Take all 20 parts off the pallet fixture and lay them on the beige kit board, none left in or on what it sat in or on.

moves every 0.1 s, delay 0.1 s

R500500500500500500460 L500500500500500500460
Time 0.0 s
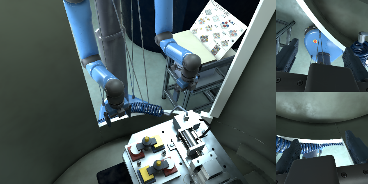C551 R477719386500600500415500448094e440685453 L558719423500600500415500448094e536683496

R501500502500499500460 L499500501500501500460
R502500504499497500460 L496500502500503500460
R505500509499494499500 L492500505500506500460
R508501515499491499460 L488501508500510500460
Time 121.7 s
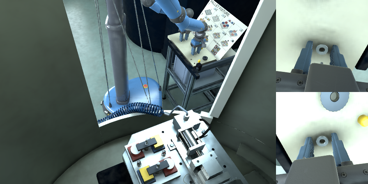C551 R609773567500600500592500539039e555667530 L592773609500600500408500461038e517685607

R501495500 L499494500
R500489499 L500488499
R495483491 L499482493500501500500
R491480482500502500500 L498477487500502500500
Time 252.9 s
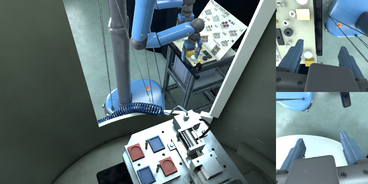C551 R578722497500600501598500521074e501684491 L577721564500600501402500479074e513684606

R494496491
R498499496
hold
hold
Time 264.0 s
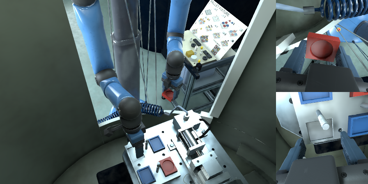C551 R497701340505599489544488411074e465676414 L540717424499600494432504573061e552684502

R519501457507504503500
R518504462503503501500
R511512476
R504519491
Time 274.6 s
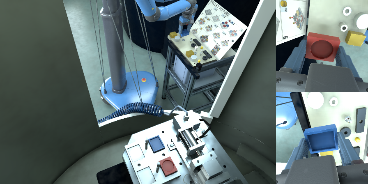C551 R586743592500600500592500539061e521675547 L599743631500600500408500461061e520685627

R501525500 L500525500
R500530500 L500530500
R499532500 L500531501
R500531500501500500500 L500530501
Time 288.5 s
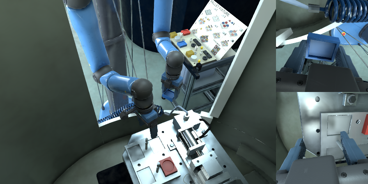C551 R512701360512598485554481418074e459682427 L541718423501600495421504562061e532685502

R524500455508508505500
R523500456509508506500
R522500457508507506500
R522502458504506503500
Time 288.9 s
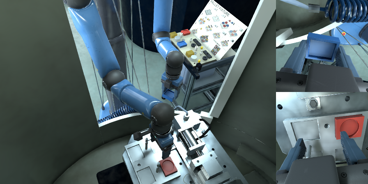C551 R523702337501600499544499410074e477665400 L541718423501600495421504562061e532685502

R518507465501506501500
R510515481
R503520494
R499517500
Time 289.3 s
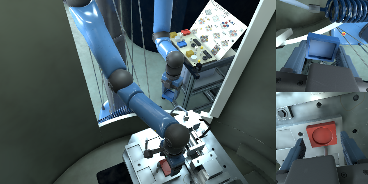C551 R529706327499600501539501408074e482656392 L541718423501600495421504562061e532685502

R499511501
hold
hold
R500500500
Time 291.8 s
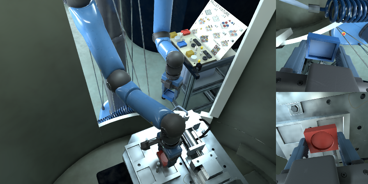C551 R525700335501600499543499410062e479663398 L541718423501600495421504562061e532685502

R480506547493492496500
R479506546494492496500
R476508545495491497500
R473510543496491498500
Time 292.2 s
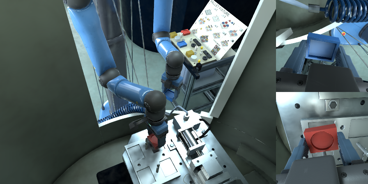C551 R517702355508599489553487416062e466677418 L541718423501600495421504562061e532685502

R470511540498492500500
R466512538500492502500
R463513536501492503500
R462514533502492503500
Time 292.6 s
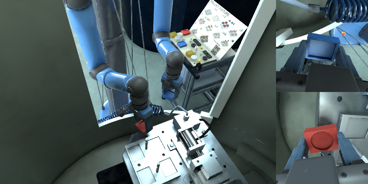C551 R502708375510599487565484426062e448685440 L541718423501600495421504562061e532685502

R461514532503492504500
R461514532504492505500
R465513530504492505500
R470510525504493504500
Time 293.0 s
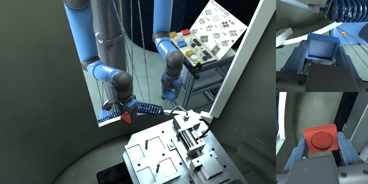C551 R486714388506599492573490433062e438685452 L541718423501600495421504562061e532685502

R479507518503496503500
R487505511502498502500
R494502505
hold
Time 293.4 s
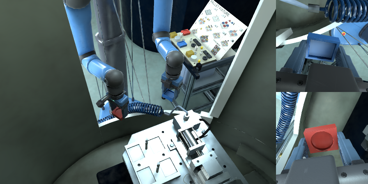C551 R476717396502600497578496438062e433683461 L541717423501600495421504562061e532685502

hold
hold
hold
B499501501
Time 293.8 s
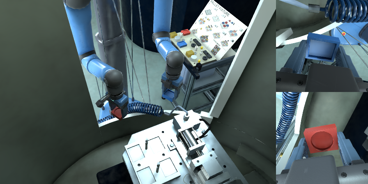C551 R476717396502600497578497438062e433683462 L541718423501600495421504562061e532685502

B497504505
R500499501 B495510511
B491515518
B488520525
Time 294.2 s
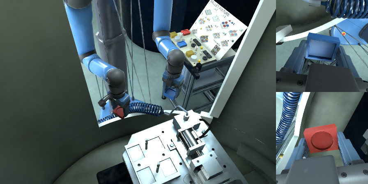C551 R479718399502600497580497440062e434683463 L543718427501600495420504560061e533685505

B484525531
B482530536
B479533541
B477536545
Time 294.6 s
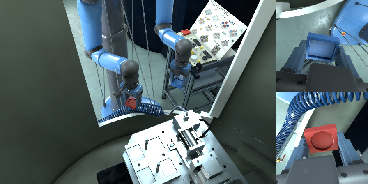C551 R495718413502600497586497448062e442683471 L555718448501600495414504551061e537685522

B475538548
B474540551
B473541553
B473542553
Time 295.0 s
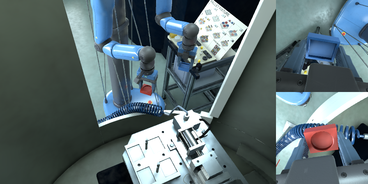C551 R514718436503600498592497462062e453683485 L569718480502600495407504538061e539685549

B473542553
B474542552
B474540550
B476538547
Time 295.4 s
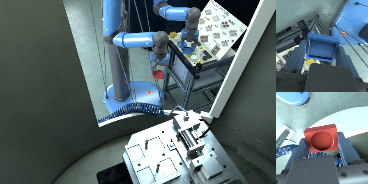C551 R531717464503600498597497478062e462683502 L577718516503600495403504522061e537685580

B478534544
B480531540
B483527534
B486523528
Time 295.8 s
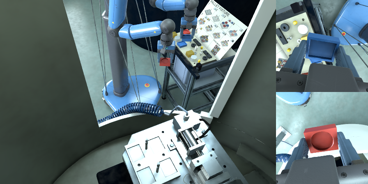C551 R540717489503600498600497491062e468683518 L580718546503600496400504509061e531685605

B489518523
B492514517
B496508510
hold
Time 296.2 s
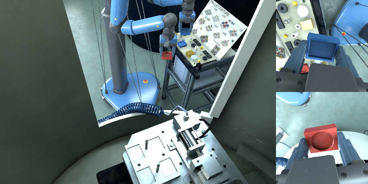C551 R544717501503600498600497497062e470683526 L579717561504600496400504503061e526685618

hold
R503502502 L502501502501499500500
R506503510500498500500 L504504509500498500500
R512505521500496500500 L508508519500496500500
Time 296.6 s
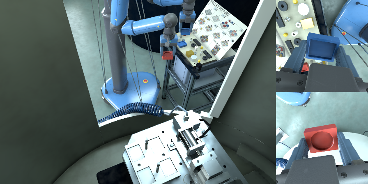C551 R545718502503600499600497498062e470683526 L580718562504600497400504501061e526685619

R518507530500496500500 L512511529500494501500
R523510537500495500500 L516514536500492501500
R526512541501493501500 L519517540501491500500
R528513542501493501500 L519518541501491500500
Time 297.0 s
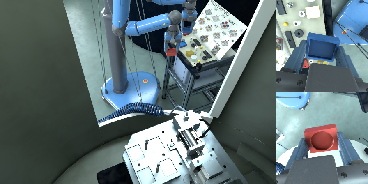C551 R553722516503600498600497505062e474684522 L586724575503600497400502491061e523685622

R528513542501493500500 L519518541501491501500
R528513543501493500500 L520518542502491501500
R528512544501493500500 L520518544502491501500
R528512544501493500500 L519518543501490500500
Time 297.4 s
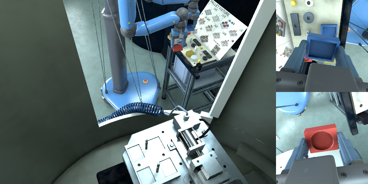C551 R566729535502600499599499516062e486685520 L595732594501600498403501478061e521685623

R528513544501493500500 L519518542501491500500
R528513543501493500500 L517515537501492500500
R528512543500493500500 L514512530501493500500
R528512543500493500500 L510508520501496500500
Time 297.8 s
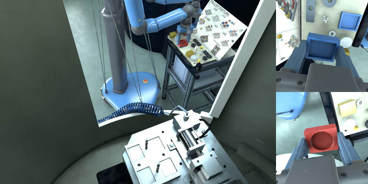C551 R578735554501600499596499527062e501684525 L603740611500600499406500465061e523685623

R527512542501494500500 L506504512501497500500
R524510538501494500500 L502501506
R520508532501495500500
R514506522501496500500
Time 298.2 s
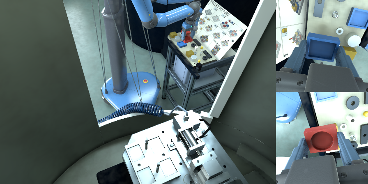C551 R590740572500600499593500536062e517679535 L605742616500600500408500461061e525685622

R509503512 L500499499
R504500505
hold
hold
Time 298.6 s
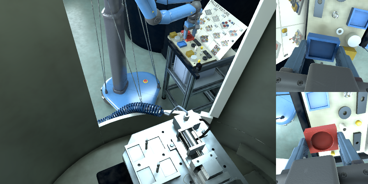C551 R593742577500600500592500538062e523676539 L605742616500600500408500461061e526685622

hold
hold
R500500500
R501500501 L499499501
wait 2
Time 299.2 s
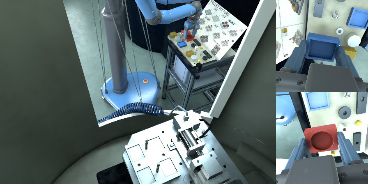C551 R593742577500600500592500538062e523676539 L605742616500600500408500461061e525685622

hold
R499504499 L500503500
R499509499 L500509500
R499518500 L500518500
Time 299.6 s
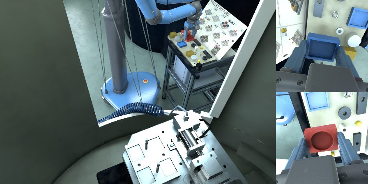C551 R593743577500600500592500538062e523676539 L605743616500600500408500461061e525685622

R499525500500499500500 L500525500
R499530500 L500530499
R500531500 L500532499
R500530500 L500531500
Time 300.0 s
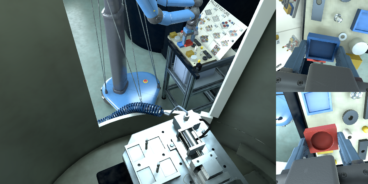C551 R593755577500600500592500539062e525675540 L605755616500600500408500461061e526685622

R499528500 L499528500
R499521500 L499521500501500500500
R500515500 L500515500
R500510500 L500510500
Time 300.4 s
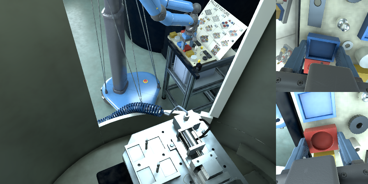C551 R593767577500600500592500539062e530672543 L605767616500600501408500461061e529685622

R500506500 L499506500
R499503500 L500502500
L500501500
hold
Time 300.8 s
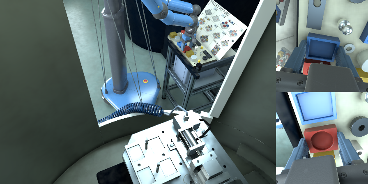C551 R593769577500600500592500539062e532670544 L605769616500600500408500461061e530685622

hold
R499503500500500500514 L500501500500500500514
R499503500500500500512 L500501500500500500513
hold
hold
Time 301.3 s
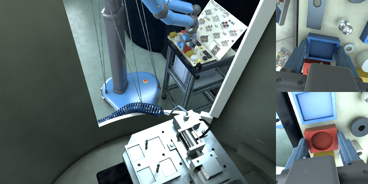C551 R593769577499600500592501539062e533670544 L605769616500600500408500461061e530685622

L500500500
R500499500
R500496500 L499496500
R500492500 L499491500
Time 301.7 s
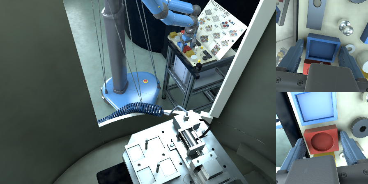C551 R593770577499600500592501539074e533670544 L605770616500600500408500461074e530685622

R501485496 L497482502
R501476489 L494471505
R502469481 L488462508
R503464473 L484455510
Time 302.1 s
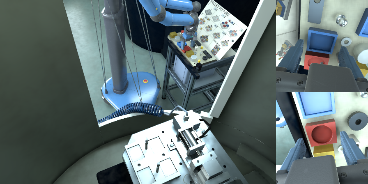C551 R593763575500600500592500539074e528673541 L604762617500600500408500461074e526685622

R504461469 L482451512
R505461467 L481451513
R506461467 L482455512
R506461467 L485460511
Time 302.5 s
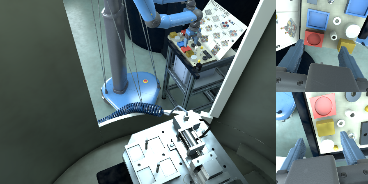C551 R595746562500600500592500539074e521678533 L596741622500600500408500461074e516685623

R505464469 L488469509
R504469473 L492479506
R503476480 L496489503
R502484487 L498496501
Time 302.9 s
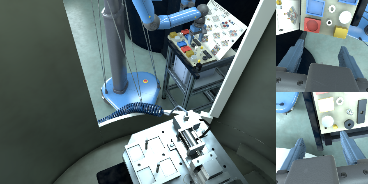C551 R597730549500600500592500539074e520679529 L591727626500600500408500461074e513685622

R501492493
R501497498500500499500
hold
hold
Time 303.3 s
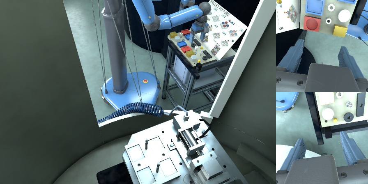C551 R598726545500600500592500539074e520679528 L591726626500600500408500461074e513685622

hold
hold
hold
hold
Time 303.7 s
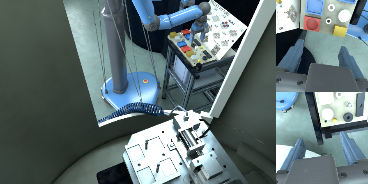C551 R598726545501600500592499539074e520679528 L591726626500600500408500461074e513685622

hold
hold
hold
hold
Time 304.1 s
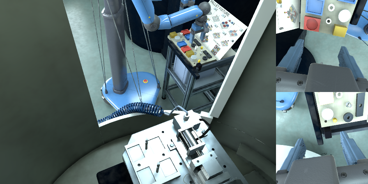C551 R598726545501600500592499539074e520679528 L591726626500600500408500461074e513685622

done
